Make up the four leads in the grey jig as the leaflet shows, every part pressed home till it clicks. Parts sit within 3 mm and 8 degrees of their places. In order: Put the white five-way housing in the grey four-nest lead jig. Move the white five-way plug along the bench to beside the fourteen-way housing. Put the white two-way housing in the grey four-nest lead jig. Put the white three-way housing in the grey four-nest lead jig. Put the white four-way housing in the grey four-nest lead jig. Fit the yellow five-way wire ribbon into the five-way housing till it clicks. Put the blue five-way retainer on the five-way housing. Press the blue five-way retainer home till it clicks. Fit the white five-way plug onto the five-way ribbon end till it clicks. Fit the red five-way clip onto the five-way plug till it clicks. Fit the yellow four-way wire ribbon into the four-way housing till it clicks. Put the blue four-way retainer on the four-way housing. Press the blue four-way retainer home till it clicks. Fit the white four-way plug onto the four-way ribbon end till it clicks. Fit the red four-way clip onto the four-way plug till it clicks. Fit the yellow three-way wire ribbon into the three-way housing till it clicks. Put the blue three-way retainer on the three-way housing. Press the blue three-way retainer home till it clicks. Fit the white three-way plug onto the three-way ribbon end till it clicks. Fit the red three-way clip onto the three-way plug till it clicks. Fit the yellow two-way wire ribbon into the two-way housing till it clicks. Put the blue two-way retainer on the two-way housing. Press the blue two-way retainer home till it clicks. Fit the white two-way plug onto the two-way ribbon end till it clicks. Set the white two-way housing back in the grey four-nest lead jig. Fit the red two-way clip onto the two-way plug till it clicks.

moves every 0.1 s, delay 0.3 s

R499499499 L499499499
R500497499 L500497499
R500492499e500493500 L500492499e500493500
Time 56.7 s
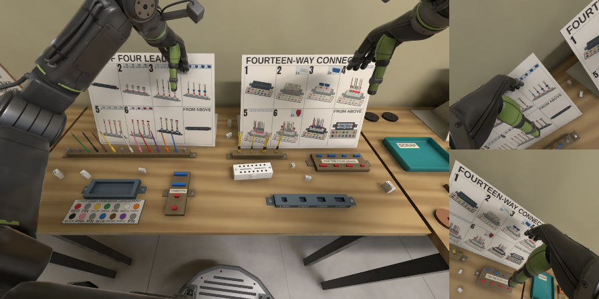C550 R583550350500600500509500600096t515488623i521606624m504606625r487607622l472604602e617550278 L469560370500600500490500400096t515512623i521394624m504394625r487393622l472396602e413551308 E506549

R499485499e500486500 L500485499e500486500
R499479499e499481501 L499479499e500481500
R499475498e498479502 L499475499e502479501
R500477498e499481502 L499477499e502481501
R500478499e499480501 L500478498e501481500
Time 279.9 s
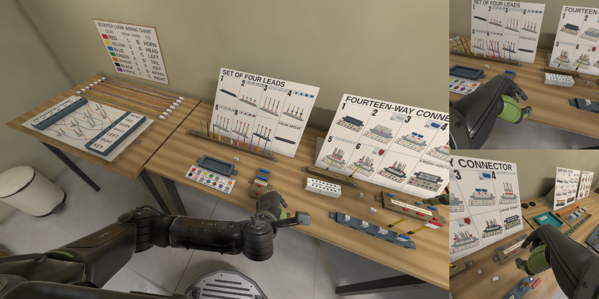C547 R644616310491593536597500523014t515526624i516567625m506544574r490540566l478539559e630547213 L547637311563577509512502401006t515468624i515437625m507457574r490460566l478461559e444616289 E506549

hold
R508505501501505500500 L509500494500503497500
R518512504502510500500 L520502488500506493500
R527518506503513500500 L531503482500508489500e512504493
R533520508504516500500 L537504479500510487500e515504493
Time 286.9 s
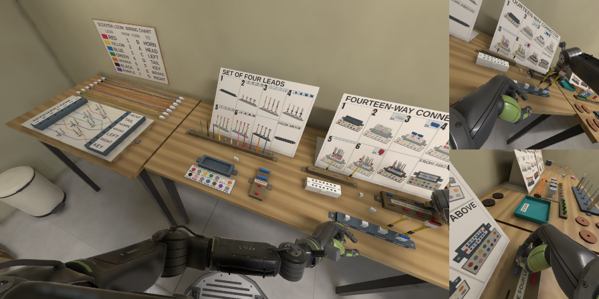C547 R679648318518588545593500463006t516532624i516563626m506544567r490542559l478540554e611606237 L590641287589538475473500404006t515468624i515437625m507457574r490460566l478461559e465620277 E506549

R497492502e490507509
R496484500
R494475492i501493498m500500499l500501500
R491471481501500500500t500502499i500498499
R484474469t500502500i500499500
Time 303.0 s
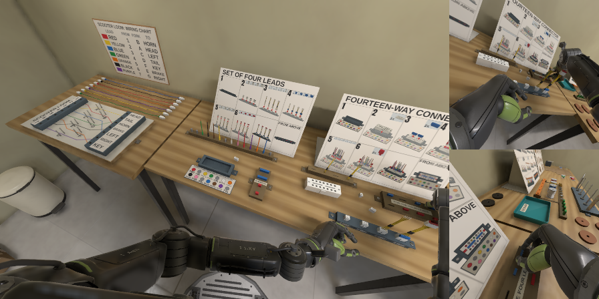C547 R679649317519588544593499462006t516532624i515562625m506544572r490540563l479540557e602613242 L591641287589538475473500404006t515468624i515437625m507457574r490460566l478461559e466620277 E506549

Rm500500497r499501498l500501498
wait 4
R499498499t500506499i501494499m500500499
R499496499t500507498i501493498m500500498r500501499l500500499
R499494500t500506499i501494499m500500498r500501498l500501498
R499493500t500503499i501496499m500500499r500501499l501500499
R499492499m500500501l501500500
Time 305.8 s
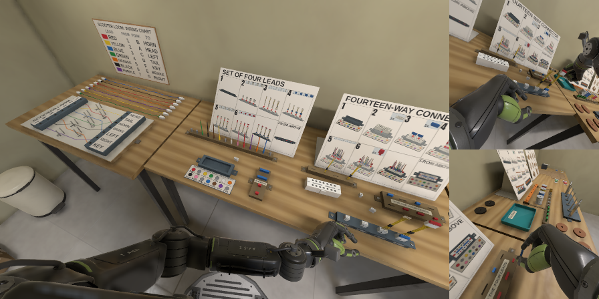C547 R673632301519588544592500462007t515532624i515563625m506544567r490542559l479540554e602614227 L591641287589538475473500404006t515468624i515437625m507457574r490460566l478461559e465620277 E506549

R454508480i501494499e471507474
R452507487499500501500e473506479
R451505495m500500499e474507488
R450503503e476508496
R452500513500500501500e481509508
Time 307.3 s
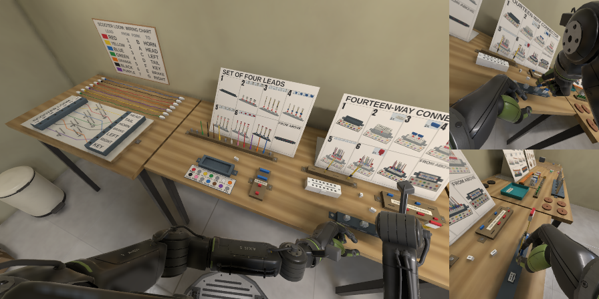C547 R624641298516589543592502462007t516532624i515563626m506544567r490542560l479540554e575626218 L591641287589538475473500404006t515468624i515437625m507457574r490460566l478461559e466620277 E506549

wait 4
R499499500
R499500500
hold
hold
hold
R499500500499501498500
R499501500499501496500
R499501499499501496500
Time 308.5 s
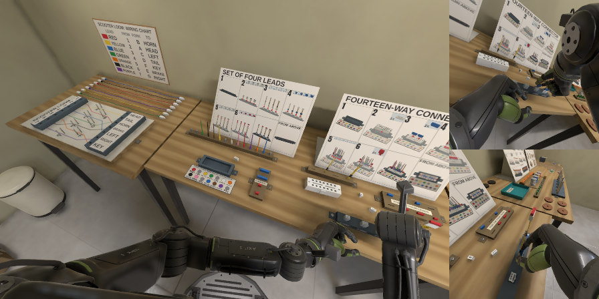C547 R624641298516589543592502462007t516532624i515563626m506544568r490542560l478540555e575626218 L591641287589538475473500404006t515468624i515437625m507457574r490460566l478461559e466620277 E506549

R499501499499501496500
R499500500499500498500
hold
hold
R499499499
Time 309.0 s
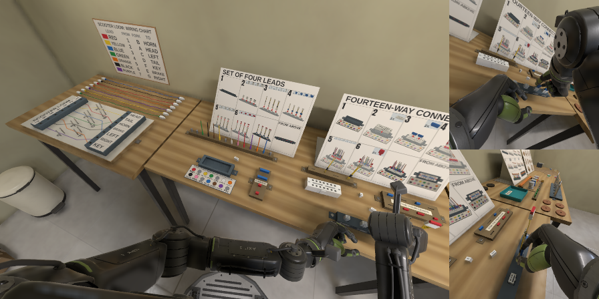C547 R624642298522589541592496460007t516532624i515563626m506544568r490542560l478540555e574626218 L591641287589538475473500404006t515468624i515437625m507457574r490460566l478461559e466620277 E506549

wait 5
R499500500
R499501500
R499501499
R499502499
R499502500
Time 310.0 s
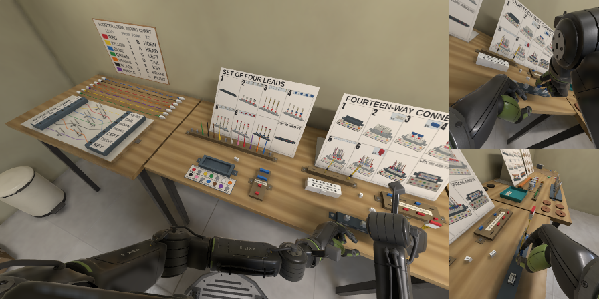C547 R624642298522589541592496461007t516532624i515563626m506544568r490542560l478540555e574626217 L591641287589538475473500404006t515468624i515437625m507457574r490460566l478461559e466620277 E506549

R499501500
hold
hold
hold
hold
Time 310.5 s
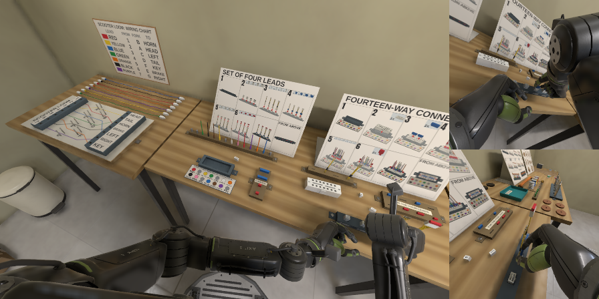C547 R624644298522589541592496461007t516532624i515563626m506544568r490542560l478540555e574627217 L591641287589538475473500404006t515468624i515437625m507457574r490460566l478461559e466620277 E506549

hold
Rt500502499i500497499
Rt500499500i500499500
Rt500498500i500502500
Rt500497500i500504500
hold
Ri500502500m500500502r500500501l500500501
Rm500499503r500499503l500500502
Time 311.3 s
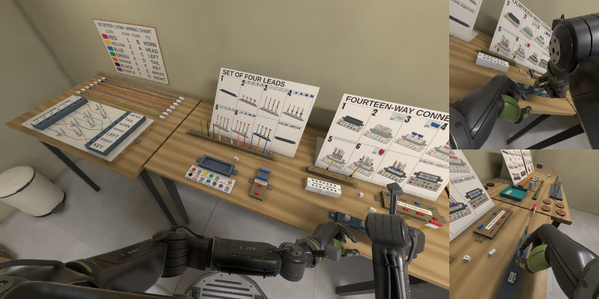C547 R624644298521589541592496461009t516530624i515564626m506544568r490542560l478540555e574626217 L591641287589538475473500404006t515468624i515437625m507457574r490460566l478461559e466620277 E506549

Ri500499500m500499504r500498503
Rm500499503r500499503l500500502
Rm500500502r500500502
Rm500501502r500500502l500500502
R499497499
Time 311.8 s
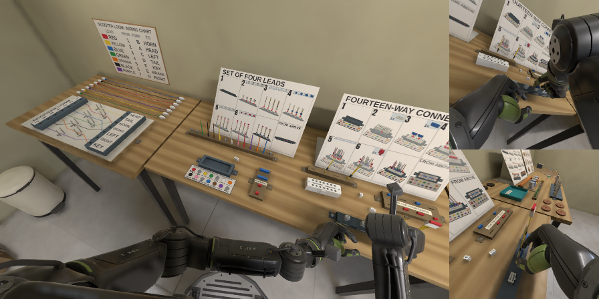C547 R624644298521589541592496461012t516528624i515566626m506543572r490540564l478540557e574626217 L591641287589538475473500404006t515468624i515437625m507457574r490460566l478461559e466620277 E506549

R499494499t499500500r500500501
R495493500l501499501
R490494503
R487497504
R490500503
R494502502e500500500
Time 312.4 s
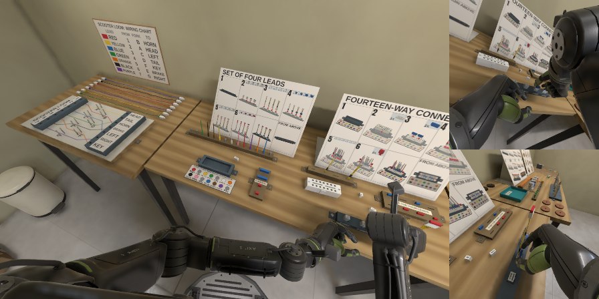C547 R623642298521589541592496461012t515528624i515566626m507544574r490540566l478539559e574627217 L591641287589538475473500404006t515468624i515437625m507457574r490460566l478461559e466620277 E506549

R498502500e502499498
R500503498
R501504498
R500507499
R500509499i499503500
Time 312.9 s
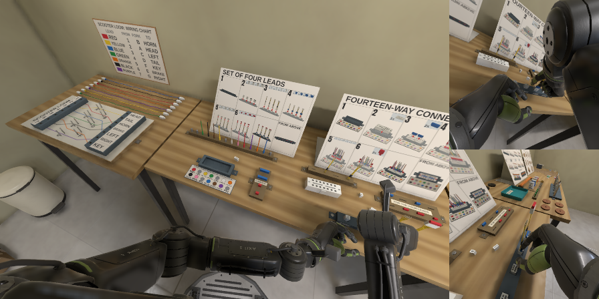C547 R620642299522589541592496461011t515528624i516565625m507544574r490540566l479539560e572627218 L591641287589538475473500404006t515468624i515437625m507457574r490460566l478461559e466620277 E506549

R500510499
Ri498505501
R500508500i497506502
R501508500i497508503
R500506500
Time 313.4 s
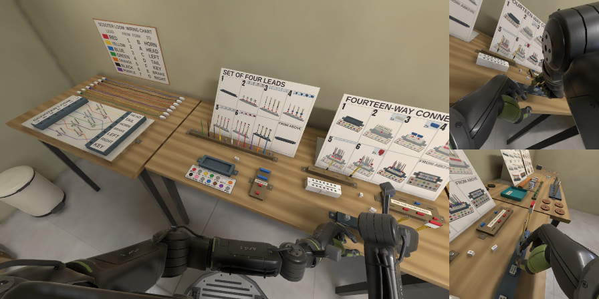C547 R621643299523588542592495461010t515528624i516562624m507544574r490540566l479539560e573627217 L591641287589538475473501404006t515468624i515437625m507457574r490460566l478461559e467620278 E506549

R498502501i497510503
R497499501i497511502
R496495500i497511502
R496494499i498508501
Ri500499499
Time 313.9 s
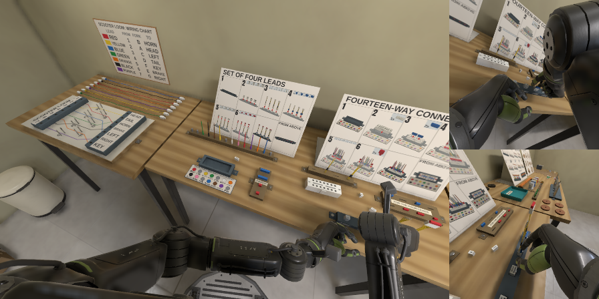C547 R621643299522588541592495461011t515528624i515564626m507544574r490540566l479539560e573627218 L591641287589538475473500404006t515468624i515437625m507457574r490460566l478461559e467620278 E506549

Ri501494499
Ri501494499
hold
hold
hold
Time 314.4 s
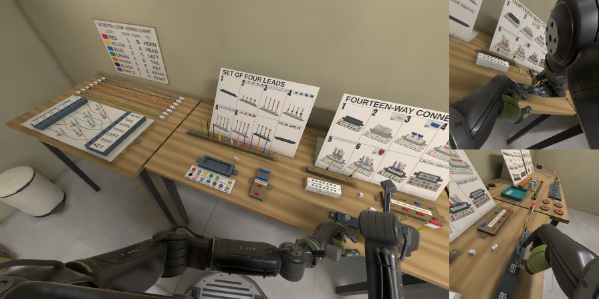C547 R619641298522589541592496461013t515528624i515567626m507544574r490540566l479539560e572627218 L591641287589538475473500404006t515468624i515437625m507457574r490460566l478461559e466620277 E506549

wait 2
R497495496
R495492492
R496492492
R497493494e503498495
R498495496
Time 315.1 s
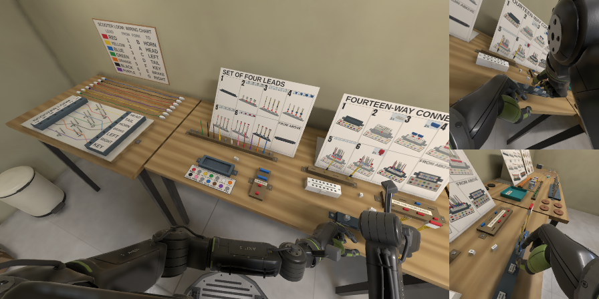C547 R619640297521589541592496461012t515528624i515566626m507544574r490540566l479539560e572627218 L591641287589538475473500404006t515468624i515437625m507457574r490460566l478461559e466620277 E506549

hold
R499499500
hold
hold
Rt500496501i500506501m499500505
Rt500484502i500519502m499505523
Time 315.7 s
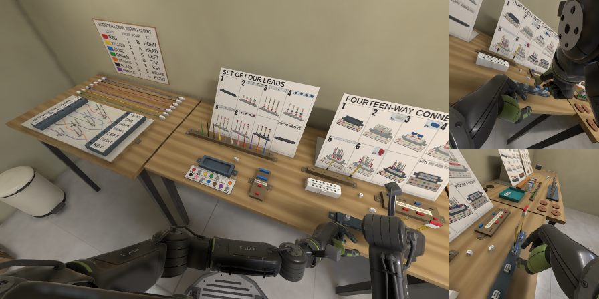C547 R618638295522589541592496461012t515528624i515566626m507544574r490540566l479539560e572627216 L591641287589538475473500404006t515468624i515437625m507457574r490460566l478461559e466620277 E506549

Rt500470501i505530501m498528544
Rt501469498i506531497m498548543
Rt501476496i506520496m500550525
Rt500487497i505509497m503533506
Rm502519500
hold
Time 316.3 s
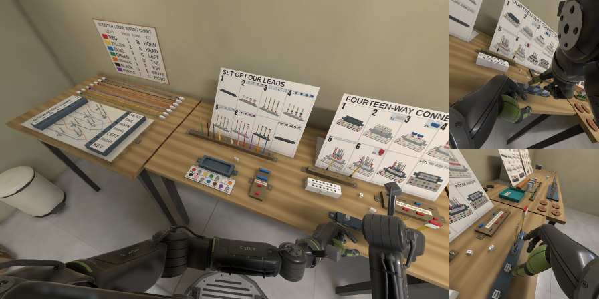C547 R618638295521589541592496461067t515501626i519596627m503569619r490540566l479539560e572627216 L591641287589538475473500404006t515468624i515437625m507457574r490460566l478461559e466620277 E506549

hold
hold
Lt500505501i500494501m499500504
Lt500518503i502480503m499495523
Lt500531502i504469502m498472544
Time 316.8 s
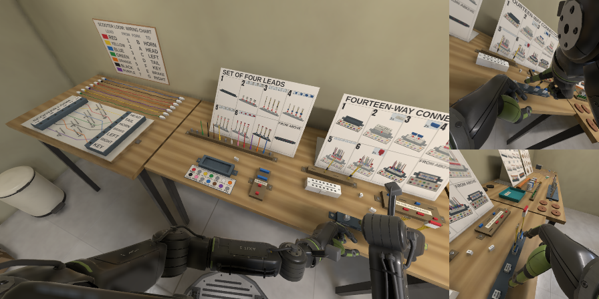C547 R618638295522589541592496461096t515488623i523601626m506606625r490540566l479539560e572627216 L591641287589538475473500404006t515468624i515437625m507457574r490460566l478461559e466620277 E506549

Lt500535498i506469498m498449543
Lt500527496i506477496m499447525
Li505488497m503467506
Lm502483500
hold
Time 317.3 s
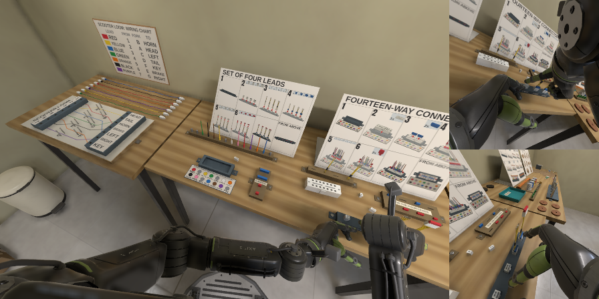C547 R618638295522589541592496461096t515488623i523601626m506606625r490540566l479539560e572627216 L591641287589538475473500404076t515503626i520404627m504420623r490460566l478461559e466620277 E506549

Lm501496500
hold
hold
Re518494495
Re536487492
Re542483492
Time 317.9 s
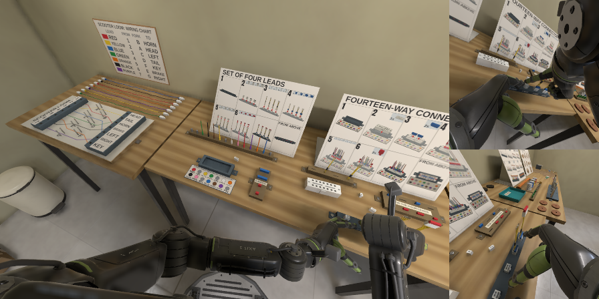C547 R618638295522589541592496461096t515488623i523601626m506606625r490540566l479539560e572627216 L591641287589538475473500404096t515513623i524394624m506394625r490460566l478461559e466620277 E506549

Re541481495
R499499499e539479497
R499498499500500500500e538477500
Re537475502
Re535474504
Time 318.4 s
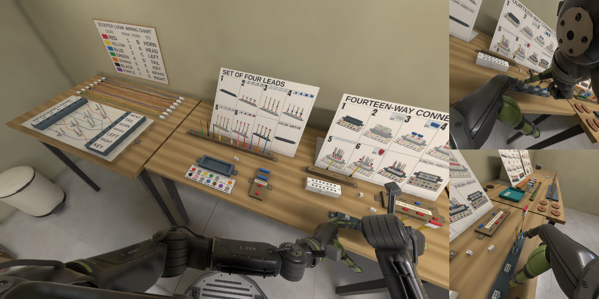C547 R618638295522589541592496461096t515488623i523601626m506606625r490540566l479539560e592618212 L591641287589538475473500404096t515513623i524394624m507394625r490460566l478461559e466620277 E506549

R499499499499500500500e532473506
Re530472509
R500498500e529471510
R500498500500500500500e527470511
Re524470513
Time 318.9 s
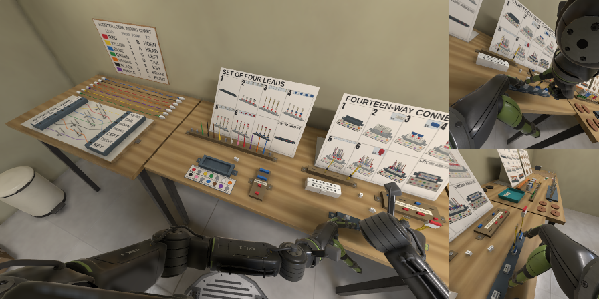C547 R618638295522589541592495461096t515488623i523601626m506606625r490540566l479539560e611603215 L591641287589538475473500404096t515513623i524394624m507394625r490460566l478461559e466620277 E506549

Re522470514
Re519472514
Re516473514
R500498499500500500500e514474514
Re511476514
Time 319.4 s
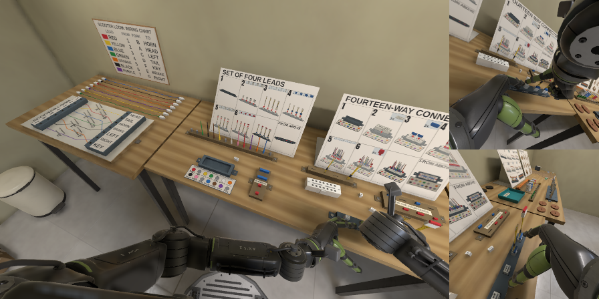C547 R618638295522589541592495461096t515488623i523601626m506606625r490540566l479539560e623588223 L591641287589538475473500404096t515513623i524394624m507394625r490460566l478461559e466620277 E506549

Re509479513
Re507481512
Re506483511
R500499499e505483510
R500498499t500505501i500499499m500495500e504485508 L498498500t500491502i500504501m500505500
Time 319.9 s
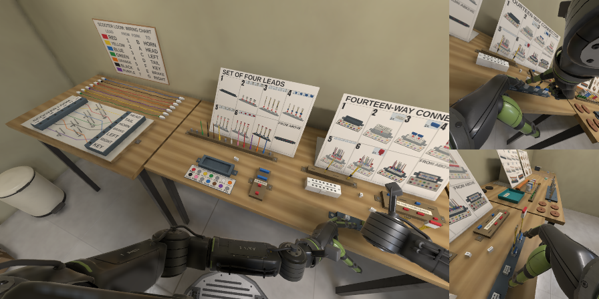C547 R618638295522589541592495461096t515488623i523601626m506606625r490540566l479539560e629577230 L591641287589538475473500404096t515513623i524394624m507394625r490460566l478461559e466620277 E506549

R499490500496499502500t500512501i500491499m500488500e504485505 L489495506500500499500t500483502i500512501m500512500
R498481501491497505500t500515501i500492499m500487500 L477491513499500498500i500513501m500512500
R496470504487495506500t500513500i500494498m500488500 L467489523499500497500t500489500i500511500m500512500
R494461507486493506500t500513500i501491499m500488500 L463489531499500496500t500491500i500510500m500512500e464495518
R492466507490494505500t500513500i500487500m500488500 L470492527499500496500t500490500i500510500m500512500e472494514
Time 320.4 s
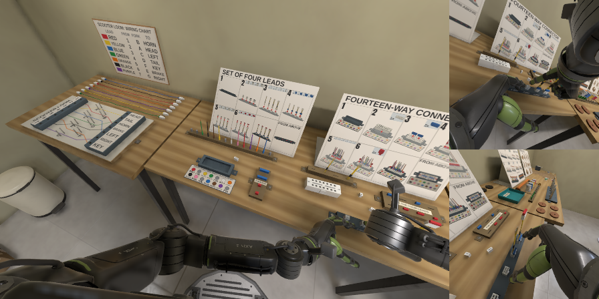C547 R617635295518592536593496463080t515499624i523592626m506596625r490540566l479539560e631568234 L586640290589537475473500404078t515498625i524406626m506404625r490460566l478461559e460620280 E506549

R492478506494495503500t500513500i500487500m500488500 L481495518t500489500i500511500m500512500e483496508
R492485506496496501500t500511500i500488500m500488500 L487497512500500498500t500491500i500511500m500512500e488498504
R492485506497497501500t500509500i500488500m500488500 L488497510500500498500t500491500i500512500m500512500
R491484506497497501500t500509500i500489500m500488500e500500509 L487497511500500498500t500491500i500513500m500512500
R491484506497496501500t500509500i500490500m500490500e501490511 L486497512499500498500t500489500i500513500m500512500
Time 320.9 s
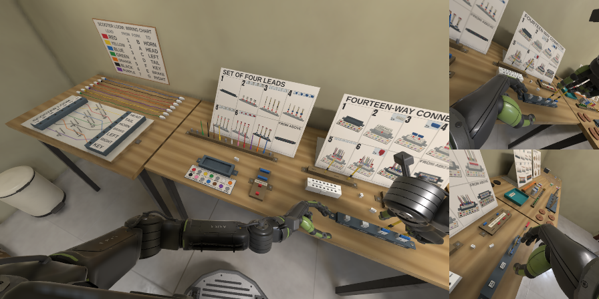C547 R615621297508597521596498473047t515517624i523578625m506579625r490540566l479539560e632565235 L573636301591532475473500404049t515485625i524421626m506421625r490460566l478461559e448618285 E506549

R490486507498496501500t500503500i500496500m500495500e501485513 L486497513499500498500t500490500i500507500m500506500
R489488507498497501500t500503500i500497500m500497500e501484514 L487497512500500498500t500494499i500504499m500504499
R488489508498497501500i500499500e500485516 L487497511500500498500i500502499m500502499
R488489508498497501500t500501500e499486516 L487497511500500498500t500498500i500501500m500501500
R488489508498496501500t500504499i500498499m500498499e498488515 L487498512499500498500t500499500
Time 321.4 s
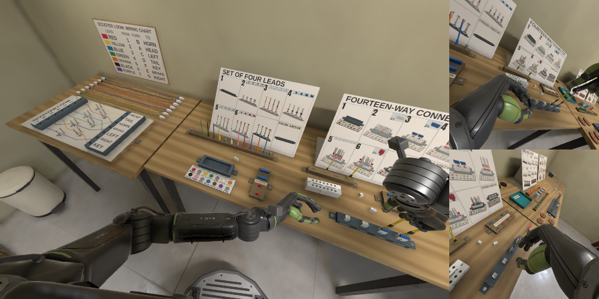C547 R610614301506598517598498480021t515528624i524564625m506564625r490540566l479539560e632562241 L566635308592529474473500404018t515470625i524438626m506437626r490460566l478461559e441617288 E506549

R488489509498496500500t500501500i500499500m501500500e499487515 L487498512499500498500
R481488514498495501500t500504499i500499500m500499499e494484526 L481497518499500497500
R469484523497492501500t501507498i499497499m500497499r500500498l500500498e490483539 L471496529499500495500
R459485531497489500500t500500501i500501500m500501500r500500501l501500500e483480548 L462497537499500493500
R455489534497488500500t500498501r500500501l500500501e476475551 L458498538498500493500
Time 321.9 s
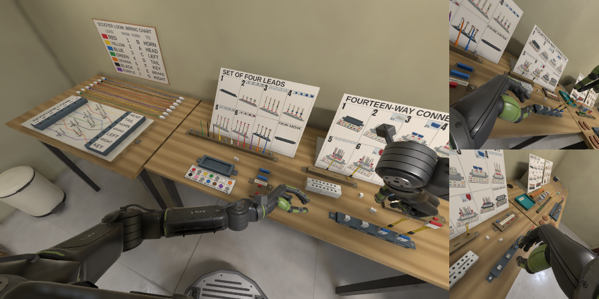C547 R603608306504599513599498487016t515531624i524562625m506562625r490540566l479539560e631555250 L560634315593525474473500404014t515468624i524439626m506438625r490460566l478461559e436616288 E506549

R456493533497488500500m500502501r500500501l500500501e472472547 L459500534498500493500
R457497532498488500500e469477543 L461501530498499492500
R458500531498488501500t500499500e468489539 L467504519498499493500
R457503531498488501500e467495536 L476505505499500494500
R457506532499487500500 L486505498499500496500
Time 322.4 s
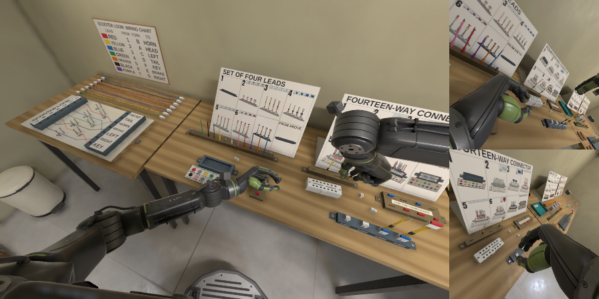C549 R580603322501600507599498510016t515531624i524563625m506563625r490540566l479539560e617541277 L538633333596511473473501404014t515468624i524439626m506438625r490460566l478461559e424616282 E506549

R457508532499487500500 L494503497
R457510532499487500500
R458512531500487500500
R459514531500487500500e463508522
R459516530500487500500e461508520
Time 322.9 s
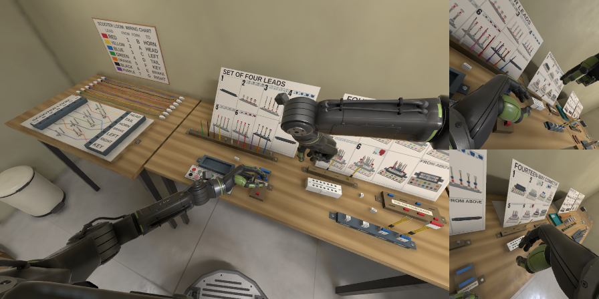C548 R558607340500600503595499531017t515531624i524563625m506563625r490540566l479539560e601540294 L531635337596505474474501404014t515468624i524439626m506438625r490460566l478461559e422618279 E506549

R459517530500486500500
R460519529500486500500
R461522528500486500500
R462524527501486500500
R464527526501486500500e461519507
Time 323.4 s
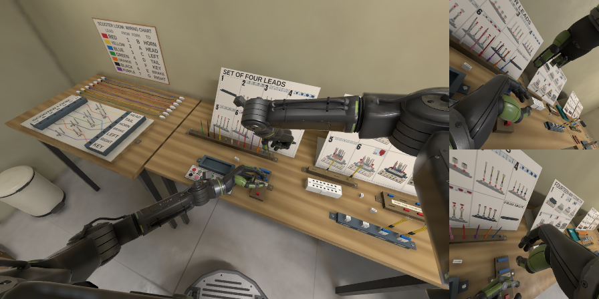C549 R534617356500600501583499556017t515531624i524563625m506563625r490540566l479539560e577547305 L532635334596505474473501404014t515468624i524439626m506438625r490460566l478461559e423618277 E506549

R465530525500486500500
R470534520500486500500
R479537513501487500500e482540495
R488535507501490500500e490541493
R497528502501494500500e496532493 L501499499
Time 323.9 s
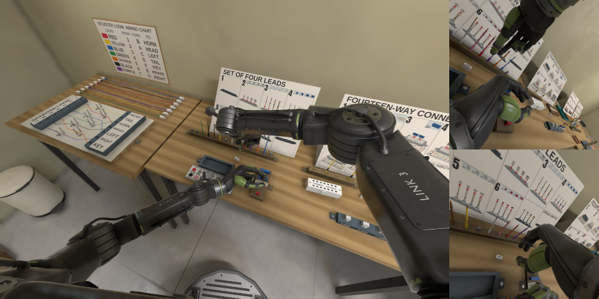C549 R517630369501600500568500573017t515531624i524563625m506563625r490540566l479539560e560554308 L532634334596505472472501404014t515468624i524439626m506438625r490460566l478461559e423617278 E506549

R502516499e499520496
R503506498
R502501499
hold
hold
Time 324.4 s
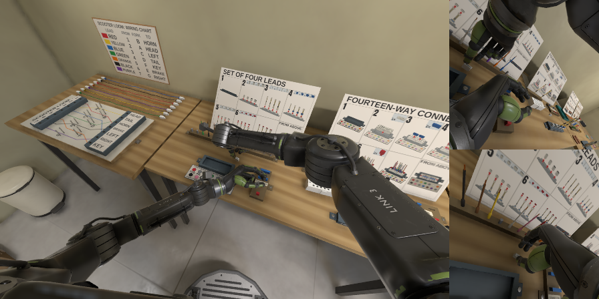C549 R512644372501600501558499581017t515531624i524563625m506563625r490540566l479539560e554571305 L532634334596505472472501404014t515468624i524439626m506438625r490460566l478461559e422617278 E506549

hold
L501499499
R502499498 L502499499
R503499498 L502499499
hold
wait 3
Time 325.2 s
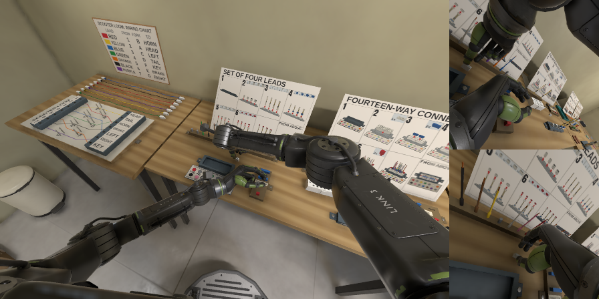C548 R511645373501600501557499582017t515531624i524563625m506563625r490540566l479539560e555573306 L532635335596505473473501404014t515468624i524439626m506438625r490460566l478461559e423618278 E506549

hold
hold
R500504497499499501500
R501510495498499502500e502511497
R502512496499499501500e501514496
R501512498e498512495
R500507499e497507497
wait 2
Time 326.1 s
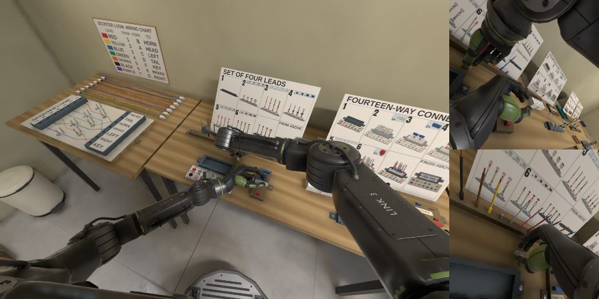C548 R512649372500600499557501582017t515531624i524563625m506563625r490540566l479539560e555576305 L532635335596505474473501404014t515468624i524439626m506438625r490460566l478461559e423618278 E506549

hold
Rt500505500i500496500m500495500
hold
Rt500505500i500496500m500495500
Rt500505500i500496500m500495500
Rt500504500i500496500m500495500
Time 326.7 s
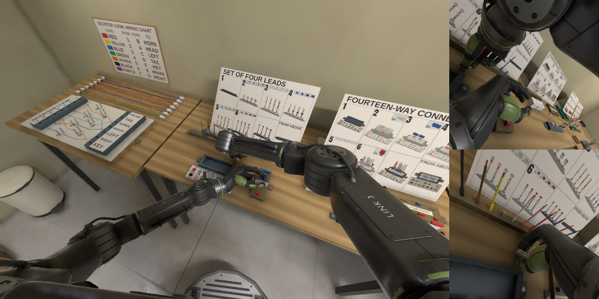C548 R511651372500600499556501583012t515533624i524561625m506560625r490540566l479539560e555578305 L532635335596505473473501404014t515468624i524439626m506438625r490460566l478461559e423618278 E506549

Rt500499500i500495500m500499500
Rt500504498i500499499m500499498r500500499
Rt501509497i499499499m500497498r500500497l500500497
Rl501500497
Ri499498499r500500497
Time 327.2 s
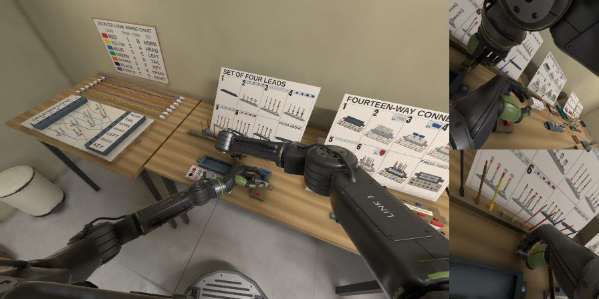C548 R511651372500600499556501583005t515536625i524557626m506556626r490540566l479539560e555578305 L532635335596505474473501404014t515468624i524439626m506438625r490460566l478461559e423618278 E506549

Ri499497499r500500497l501501498
Rt500506498r500500497l500500498
Rr500500497l500500498
R500497499r500501497l500500498 L499498500
R500491499500499500500 L492495503
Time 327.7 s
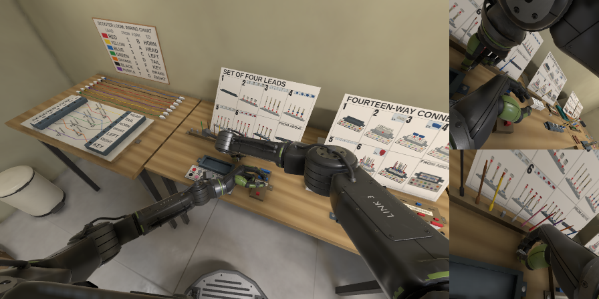C549 R513650371500600499557501582004t515538624i523558625m507556625r490540562l479540556e555576303 L533634334596505472472501404014t515468624i524439626m506438625r490460566l478461559e423617278 E506549

R501483498500498500500 L483491506
R504472496501496500500r499501499l500501499 L476489509
R508462494501494500500 L474488509
R514457489501493500500 L479489508
R520459483501493499500i500497499r500501499e539475499 L486491505
